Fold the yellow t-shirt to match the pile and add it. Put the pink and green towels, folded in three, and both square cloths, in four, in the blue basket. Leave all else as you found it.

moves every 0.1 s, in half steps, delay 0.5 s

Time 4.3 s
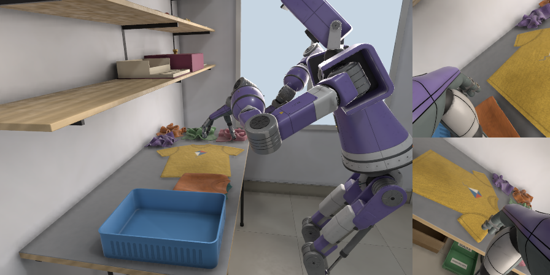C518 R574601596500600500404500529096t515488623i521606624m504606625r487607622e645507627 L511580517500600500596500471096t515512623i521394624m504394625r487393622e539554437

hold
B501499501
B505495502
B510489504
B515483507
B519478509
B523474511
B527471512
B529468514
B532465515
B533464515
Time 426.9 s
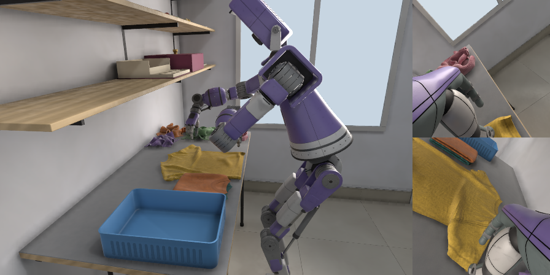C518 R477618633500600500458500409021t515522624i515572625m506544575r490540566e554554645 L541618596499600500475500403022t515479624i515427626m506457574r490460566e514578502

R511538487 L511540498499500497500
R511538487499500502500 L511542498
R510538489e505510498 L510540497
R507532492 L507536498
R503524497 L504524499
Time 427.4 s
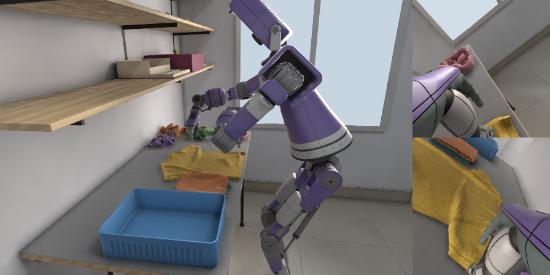C518 R478622632501600500458500409021t515522624i515572625m506544575r490540566e554556645 L542622596499600500475500403022t515479624i515427626m506457574r490460566e516579501

R501518498 L502516501
R499512502 L500512500
R499508502 L500510500
R500506500
hold
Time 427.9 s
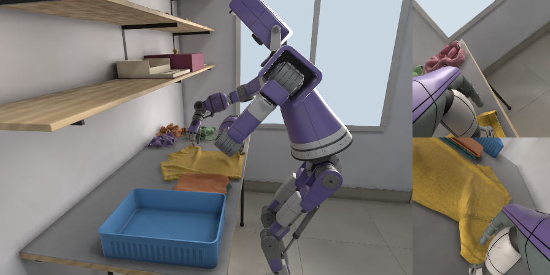C518 R480630629500600500458500409021t515522624i515572625m506544575r490540566e555559644 L544631595500600500475500403022t515479624i515427626m506457574r490460566e519583500

hold
Rt500502500i500499500 Lt501498500i500503500
Rm500500499 Lt501497500i500504500
Rt500508499i500493499m500500498r500500498 Lt501491498i501509498m500500498r500500498
Rt500499500i500501500m500500499r500500501 Lt501499500i500502500m500499500r500500501
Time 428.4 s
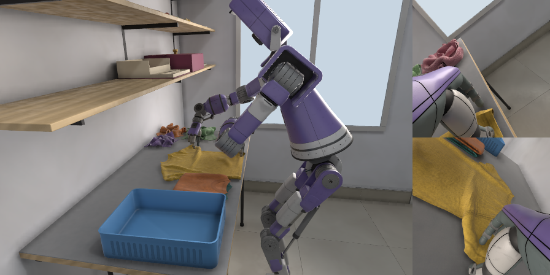C518 R480632629500600500458500409021t515522624i515572625m506544575r490540566e554560643 L544633595500600500475500403022t515479624i515427626m506457574r490460566e520583500

Rt500505499i500495499r500500499 Lt501493499i501506499m500500499r500500499
Rt500498501i500501501m500500501r500500501 Lt500501501i499497501m500500501r500500501
Rt500504500i500497500 Lt500501501
Rt501509498i501491498m500500498r500501498
Rt502516496i502485496m500500497r500500497 Lt500499500i500501500
Rt501514496i501486496m500500497r500500497 Lt500496499i500505499
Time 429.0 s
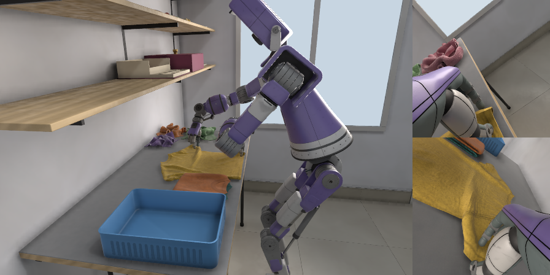C518 R480632629500600500458500409016t515525624i516570625m506543573r490540566e554560643 L544633595500600500475500403015t515475624i516433625m506456573r490460566e520583500

Rt501510498i501491498m500500497r500500497 Lt500498500i500503500
Rt500506499i500495499m500500497r500500497 Lt500498500i500502500
Ri501495499m500500497 Lt501492499i501507499m500500499r500500499
Rt500503499i500496499m500500497r500501497 Lt501485496i502514496m500500497r500500497
Rt500504499m500500497 Lt501482495i502516495
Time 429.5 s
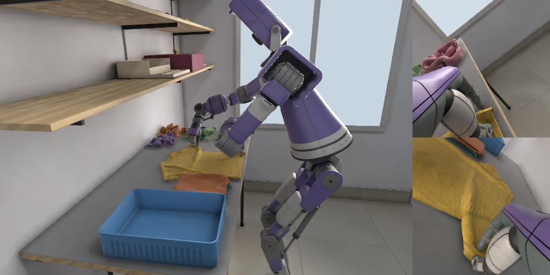C518 R480633629500600500458500409000t517539621i517556622m506543571r490540563e554560643 L544633595500600500475500403015t515475624i515433625m506457574r490460566e520583500

Rm500500497r500501497 Lt501486496m500500497r500500497
Rt500503500i500497500m500500497r500501498 Lm500500497r500500497
Rt500507498i501492498m500501498 Lt501492498i501507498m500500497
R500502500t501509497i502491497r500501499 Lt501491498m500500497r500500497
Rt501510496i502490496m500501499 Lt501490497i502509497m500500497r500499497
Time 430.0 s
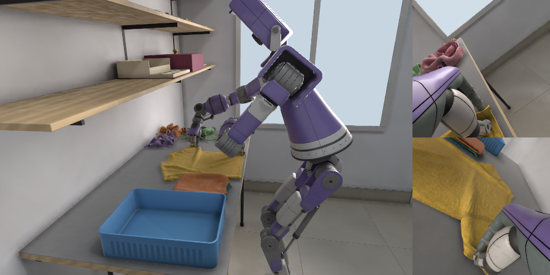C518 R480633629500600500458500409000t516541622i517555623m506544566r490541558e554560643 L544633595500600500475500403000t516463622i517446622m506457571r490460563e520583500

Rt501511496 Lm500500497
Lt501489496i502510496m500500497r500499498
L500502500m500500497r500499498
Ri501489496 Lm500499498
Lr500499499
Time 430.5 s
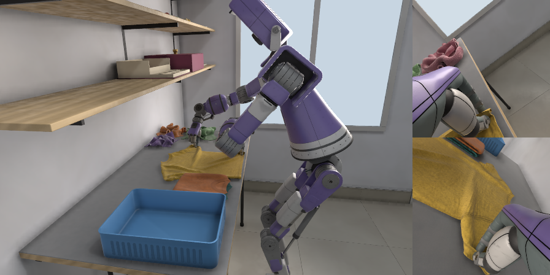C518 R480633629500600500458500409000t516541622i517555623m506545563r490543556e554560643 L544633595500600500475500403000t516461622i517446623m506456567r490460559e520583500

R500498500 L500500500m500499499r500499499
R500486500i502489496 L500494500
R499472497500498500500t501512496 L498486499
R498462495 L499480497
R497458490500498500500 L499478496
R495456483i502488495 L498478493
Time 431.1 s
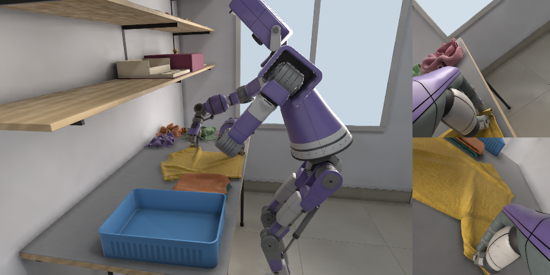C518 R480633629500600500458500409000t516540622i516555624m507545563r490543556e554560643 L544633595500600500475500403000t516461622i517446623m506455563r490457556e520583500

R494456476500498500500 L497478490
R492454469500496500500 L497478486
R490456462 L495478483500502500500
R486456455498498499500 L495478479
R485460452498498499500 L493480478
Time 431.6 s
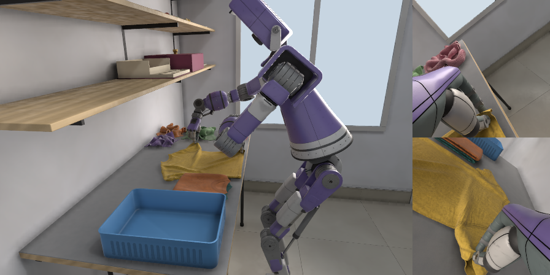C518 R479623627500600500459500409000t516541623i516555624m507545563r490543556e556556646 L544628594500600500475500403000t516461622i517446623m506455563r490457556e518582499

R491478467 L497488486
R497492486500498500500
hold
hold
hold
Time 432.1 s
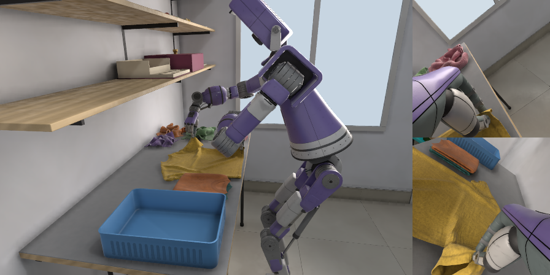C518 R476611617500600500461500408000t516541623i516555624m507545563r490543556e554553646 L543622590500600500474500403000t516461622i517446623m506455563r490457556e516580495

hold
hold
R487490472e485494495 L496496488
R475480440500498500500e471494487 L492490474
R471478422500496500500e463498478 L491488467e487490470
R473488422 L491494465e490490469
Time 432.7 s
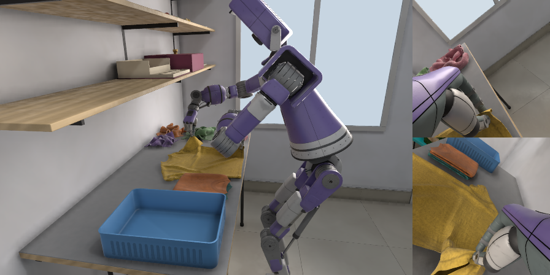C518 R476610615500600500462500407000t516541623i516555624m507545563r490543556e554553646 L542622589500600500474500403000t516461622i517446623m506455563r490457556e515580495

R473496422500496500500 L491498467e493492466
R475506421 L493502466
R476512425499496502500 L491504467
R477520428 L492510468
R478528437500498500500 L493514472
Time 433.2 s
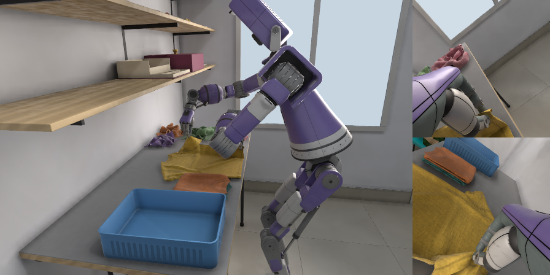C518 R470607601500600500464500407000t516541623i516555624m507545563r490543556e547553642 L541620583500600500474500403000t516461622i517446623m506455563r490457556e513579489

R480534442 L494516475
R482538449500496500500 L493518478
R486542457 L496520482
R489542466501498503500 L497520486
R492544474501498503500 L496520488
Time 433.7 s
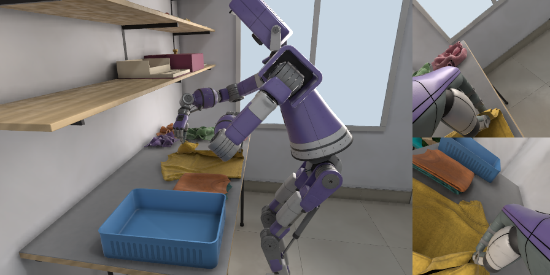C518 R464611581500600500467500406000t516541623i516555624m507545563r490543556e537557631 L539622574500600500474500403000t516461622i517446623m506455563r490457556e513578479

R494540481500498500500 L496520492
R496538488500498500500 L499518496
R496536492500498500500 L499516496
R499530497 L501514498
R501518498
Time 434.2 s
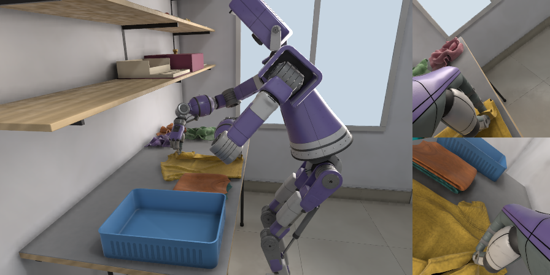C518 R460622571500600500469500405000t516541623i516555624m507545563r490543556e532562621 L537627570500600500474500403000t516461622i517446623m506455563r490457556e515578474

L500504500
hold
hold
Rt501511496i502489496 L500498500
R500498500t500509497i501491497
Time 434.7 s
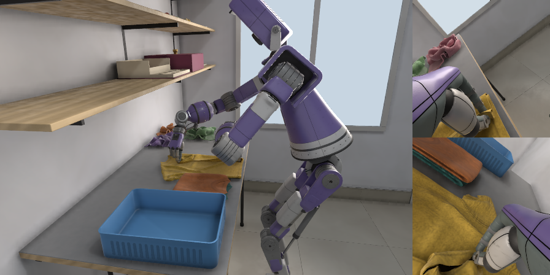C518 R460630569500600500470500404000t516541623i516555624m507545563r490543556e531565616 L537631569500600500474500403000t516461622i517446623m506455563r490457556e516579473

R500496500t500505498i501494498m500500502r500499502 L500498500t500494498i500506498m500500502r500501502
Rt499497500i500501500m500499508r500498506 L500498500t500502501i499497501m500501505r500501505
R500498500t499487501i499510501m500499507r500498508 Lt499511502i498489502m500503508r500501507
R498498499t499486501i499512501m500499508r500500507e497492503 L499498497t499512502i498488502m500501509r500500507
R496498492i499510501m500500505r500499505 L497498490r500501505
R495498483t500496501i499504501m500499503 L493498483t500504500r500501504
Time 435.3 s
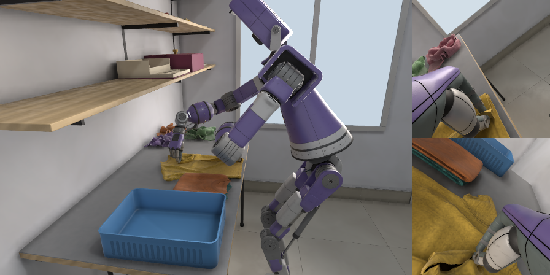C518 R460630569500600500470500404000t516541623i516555624m507545563r490543556e531565616 L537631569500600500474500403000t516461622i517446623m506455563r490457556e516579473

R497500478m500500502 L493498478r500501502
R497500480 L495498479m500500501
R495500479 L495500479
R495500479 L495500479
R497500480 L493500478
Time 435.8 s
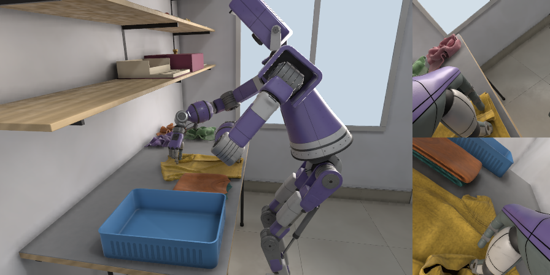C518 R459629567500600500470500404013t515527624i515567625m507543573r490540566e530564616 L537630567500600500474500403013t515473624i515433625m507457573r490459565e516578471

R497496480t500499500 L493496478500498500500
R502480494 L490484481
R507464509i500501500 L488468485499496502500t500502500i500499500
R512450519500502500500t500499500 L483456488499496502500
R514446520 L480452484500496500500t500502500i500498500e480472484
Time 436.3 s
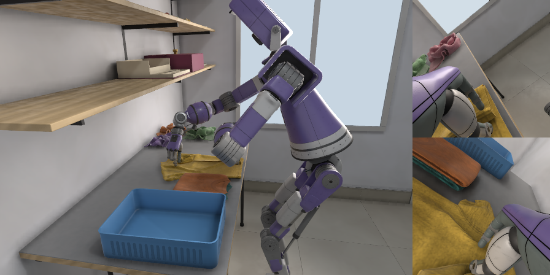C518 R458629561500600500470500405013t515527625i515567626m507543574r490540566e528564612 L535630561500600500474500403013t515473624i515433625m507457574r490460566e516576465

R515448522500502500500t500498500i500502500 L477454481498494499500e481468481
R519452524500504500500t500499500i500501500 L473456480500494500500t500501500i500498500
R524456528500508500500t500498500i500502500 L465462479500494500500
R532466530498510499500 L457470476500492500500t500501500
R538470535498510499500e538484554 L444474472500490500500
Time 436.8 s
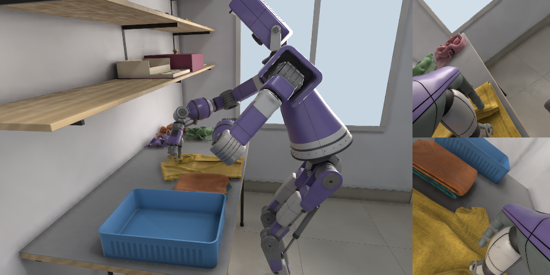C518 R460619563500600500470500405015t515526625i515568626m507543574r490540566e530561619 L531621557500600500477500403016t515475624i515432626m507457574r490460566e513572460

R548472538500512500500 L433474468500490500500t500501500i500499500
R555472541500512500500 L421474465500490500500
R561472543501512498500t500499500i500501500 L413476465498490499500i500499500
R564474546499512497500 L409478463498490499500
R565478544498512499500 L409480463500490500500t501501501i500499500
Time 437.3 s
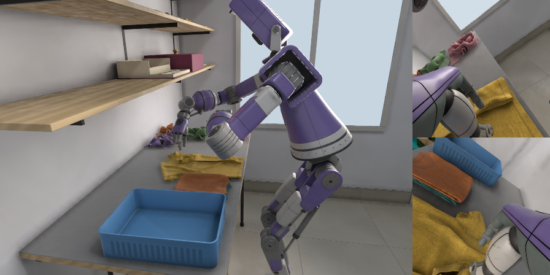C518 R467609571499600500463500407018t515524625i515570626m507543574r490540566e537557631 L521612550500600500485500401018t515476624i515430626m507457574r490460566e511563453

R564478542500512500500t500499500i500501500 L411480464500490500500
R564480542501512498500 L412482466500490500500t500501500
R557482537501510498500 L420484469500490500500
R551484535498510499500i500501500 L425486471499490502500t500501500i500499500
R545486529498512499500t501499500 L437486475499490502500t500501500
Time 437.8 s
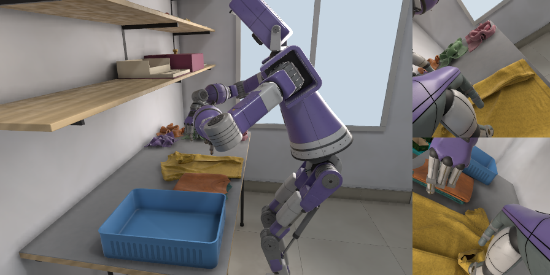C518 R483601582499600500452499412019t515523625i515571626m507543574r490540566e554552646 L498605540500600500494500400019t515477624i515429626m507457574r490460566e510553445

R534488523501512498500 L454490481500490500500
R519494513t500499500 L474494489
R505498504500502500500
hold
hold
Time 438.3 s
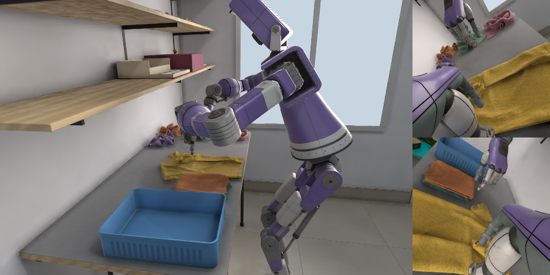C518 R498597592499600500443499418020t515522625i515572626m507543574r490540566e571545656 L478601532500600500503500400021t515478625i515428626m507457574r490460566e509549443

R481516487500492500500 L492506497500498500500e496496501
R461532471500486500500t500501500i500499500e448530479 L483512494500496500500e497496501
R448544462501482498500 L475516493500496500500
R441548458500482500500 L477514494500496500500
R443552458500484500500 L479516493
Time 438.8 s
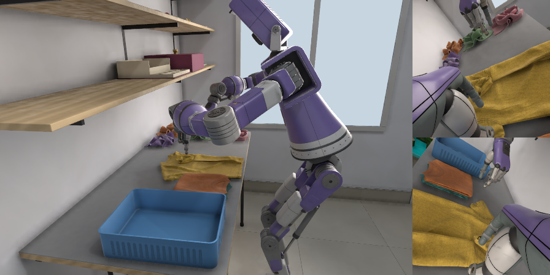C518 R501596594499600500440500420021t515521625i515572626m507543574r490540566e574543657 L474600531500600500505500400021t515479624i515428626m507457574r490460566e509549443

R446552460500484500500t500501500i500499500 L479512493499496502500
R455550467500482500500 L479514493
R463550472500484500500 L479514493500496500500
R475548480499490502500 L479514494
R485548488 L479514494500496500500
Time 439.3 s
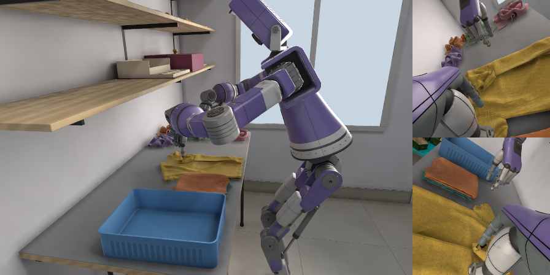C518 R489606585500600500452500412020t515522625i515571626m507543574r490540566e561551650 L469603529500600500509500400021t515479624i515428626m507457574r490460566e509549443

R490550492 L479514493
R492546493 L479514493500496500500
R493542495 L477514492
R495532496 L479512493501496503500
R496518499 L487506495
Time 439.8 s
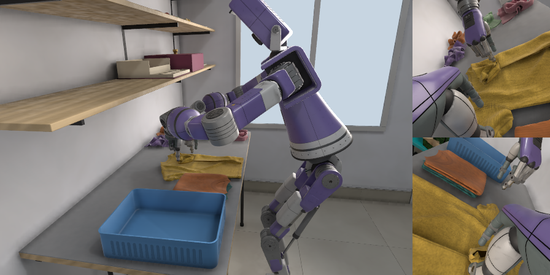C518 R479621578500600499463500407019t515523625i515571626m507543574r490540566e548561637 L463608527500600500512500401021t515479624i515428626m507457574r490460566e508550446

L496502499500500500500
hold
Rt500503500i500497500
Rt500506499i500493499m500500499r500501499
Rt500512497i501487497m500500497r500500497
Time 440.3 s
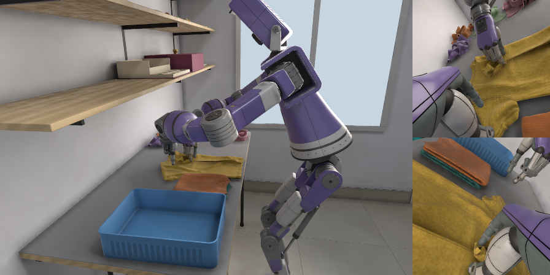C518 R477630576500600499463500407019t515523625i515570626m507543574r490540566e546565633 L458611525499600500515500401021t515479624i515428626m507457574r490460566e508552447

Rt500513497i501487496
Rm500500497r500500497
Rt501507498i501494498m500500497r500500497
Rt501505499i501496499m500500497r500500497
Rt501504499i501496499m500500497r500500497
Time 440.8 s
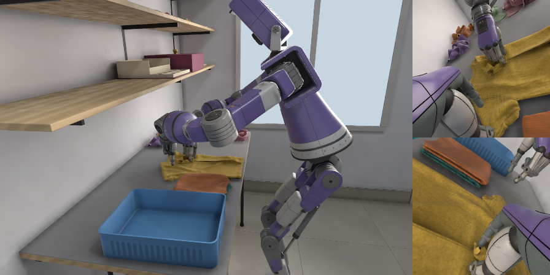C518 R477630576500600500463500407009t515529624i516563625m507543573r490540565e546565633 L458611526500600500514500401021t515479624i515428626m507457574r490460566e508552447

Rt500504499i500496499m500500497r500500497
Rt500505499i500495499m500500497
Rm500500497r500501498
Rt501506499i501494499m500500497r500501498
Rt501507498i501493498m500501498
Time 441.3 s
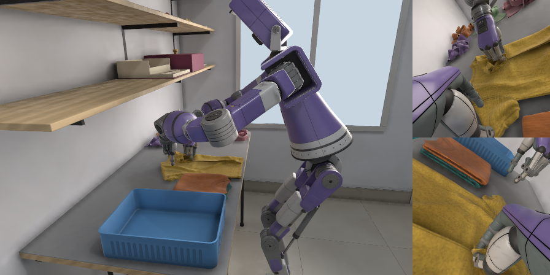C518 R477630576500600500463500407000t516539622i517554622m507543568r490540560e546565633 L458611526500600500514500401021t515479624i515428626m507457574r490460566e508552447

Rt501508498r500501499
R500502500i501492497m499501499
Rr500501499
R501500498t501509497r500501499
R500494489
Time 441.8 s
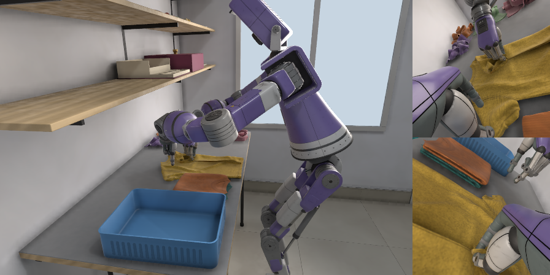C518 R477630576500600500463500407000t516539623i517554623m507544564r490541557e546565633 L458611526500600500514500401021t515479624i515428626m507457574r490460566e508552447

R499490480
R496488475
R496490471e486494493
R496496469
R497502471
R499510472
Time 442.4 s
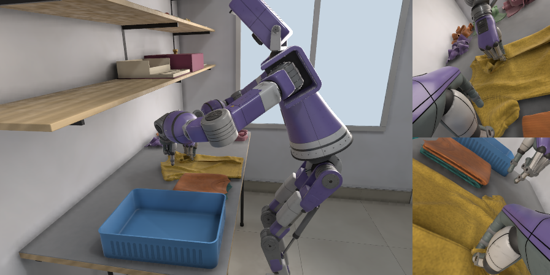C518 R477629575500600500463500407000t516539623i517554623m506545563r490543556e546565633 L458611526500600500514500401021t515479624i515428626m507457574r490460566e508552447

R497512471
R497512473
R499508480
R500506487
R499502496
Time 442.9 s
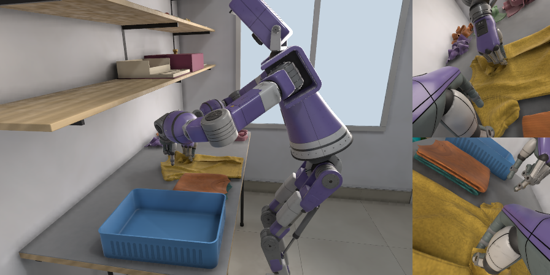C518 R476629568500600500463500407000t516539623i517554623m506545563r490543556e543565630 L458611525500600500514500401021t515479624i515428626m507457574r490460566e508552447

Rt501505499i501495499m500500502r500500502
Rt500498500i500503501m500497504r500498506
Rt499490502i498511502m500499509r500499507
Rt499489501i498512501m500500508r500500507
Rm500501506r500499505
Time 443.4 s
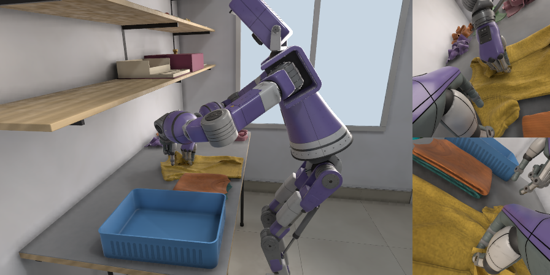C518 R476631562500600500463500407000t516539623i517554623m506545563r490543556e541567627 L458611526500600500514500401021t515479624i515428626m507457574r490460566e508552447

Rt500497500
Ri500501500m500500502
Rm500500501
R498496493
R497492486
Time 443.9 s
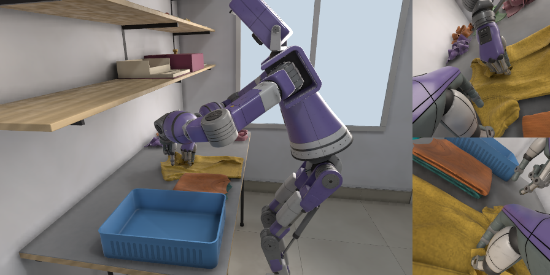C518 R476631562500600500463500407009t515530624i515564625m506544572r490542564e541567627 L458611526500600500514500401021t515479624i515428626m507457574r490460566e508552447

R498488482
R501486485t500498500i500501500
R508474494
R516458504t500497500i500503500
R524444511
R529436513t500497500i499504500
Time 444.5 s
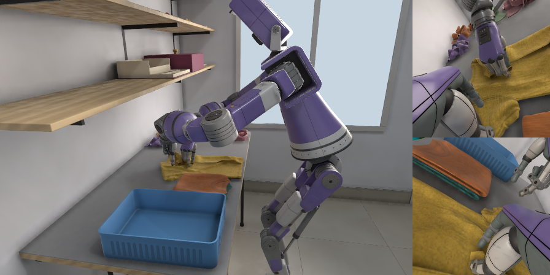C518 R475630560500600499463500407011t515528624i515566625m506544574r490540566e540567626 L458611526500600500514500401021t515479624i515428626m507457574r490460566e508552447

R529440513501500498500
R524452511
R513474505
R506490502
hold
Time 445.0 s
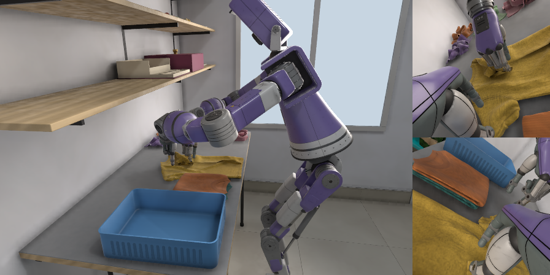C518 R479619560500600500463500407016t515525624i515568625m506544574r490540566e542563632 L458611526500600500514500401021t515479624i515428626m507457574r490460566e508552447

hold
R486506521t500502500i500498500
R473512541500498500500t501504500i501498500
R465516557500496500500t501508499i501494499m500500498r500500498e498490506
R460518564500496500500t500504500i500497500m499500500r500500501e496490505
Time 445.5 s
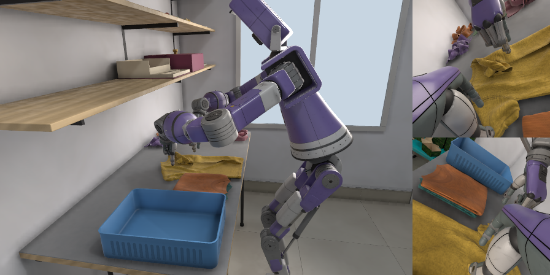C518 R484611562500600500463500407018t515524624i515570625m506544574r490540566e544560635 L458611526500600500514500401021t515479624i515428626m507457574r490460566e508552447

R460520564499496502500t500503500i500497500m500500501r500500501
R462522559t499502501i499498501m500500501
R471524547500496500500t500503500i500497500
R478526532t500504500i500496500
R488534517502498501500i500495500
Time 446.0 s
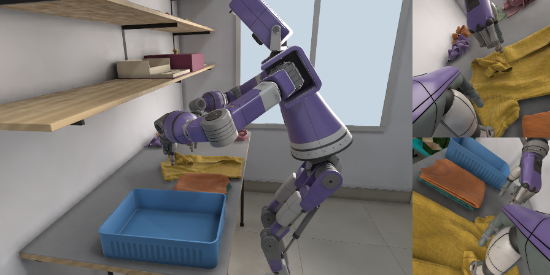C518 R478613572501600500465500406011t515529624i516567625m506544573r490540565e544559636 L458611526500600500514500401021t515479624i515428626m507457574r490460566e508552447

R494540506t500503500
R497540501t500500499i500499500
R499538497t500505499i501495499m500500499r500500499
R496528492t500501500i500498500m500501500r499500500
R493514485t500503500i500496499m500500499r500500499
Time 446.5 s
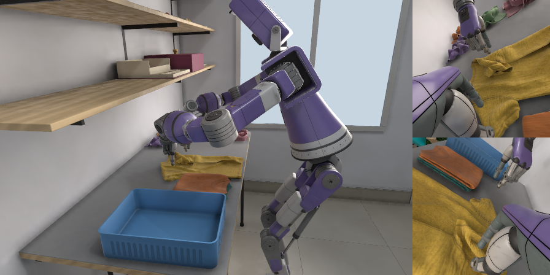C518 R469620584500600499468499405005t515533624i515563625m506543574r490540566e542560633 L458611526500600500514500401021t515479624i515428626m507457574r490460566e508552447

R492508480t500507498i501492498m500500497r500500497
R490506475t500499500i500501500m500500501r501500500
R489504471t500497501r500500501
R488502468m500500502
R486502463
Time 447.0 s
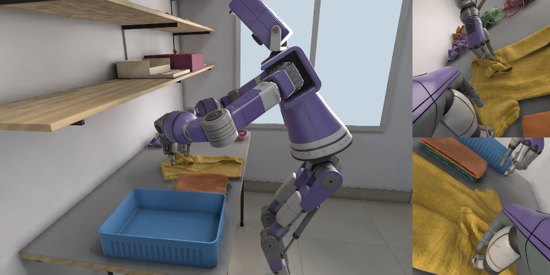C518 R469629584500600500468500405000t515537624i516558625m506544574r490540566e541563630 L458611526500600500514500401021t515479624i515428626m507457574r490460566e508552447

R483500458
R481500457e478496473
R483500458e478494473
R485500459
R486500461
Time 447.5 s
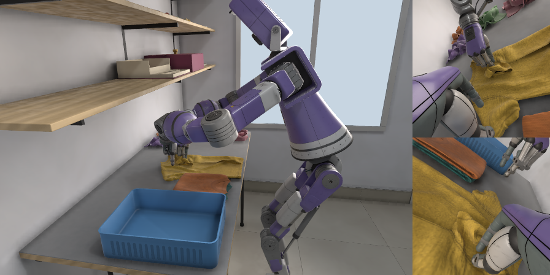C518 R466630576500600500468500405000t515536624i516558625m506544575r490540566e536565624 L458611526500600500514500401021t515479624i515428626m507457574r490460566e508552447

R486500467i500501501
R490498475t500498500i499503501
R495488479
R500478483t500498500i499504500
R502468488t500498500i499504500
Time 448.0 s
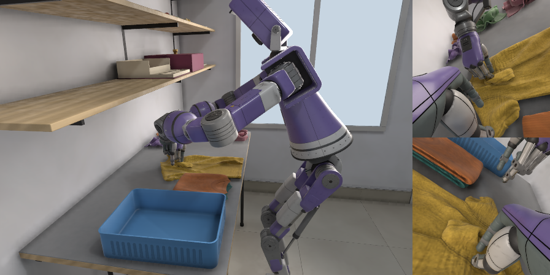C518 R461630565500600500468500405001t515535624i516558625m506544574r490540566e531564616 L458611526500600500514500401021t515479624i515428626m507457574r490460566e508552447

R505462491t500498500i500503500
R517456493t500497500i500503500
R531452496
R549446499t500496500i499503500
R563444497e527480556
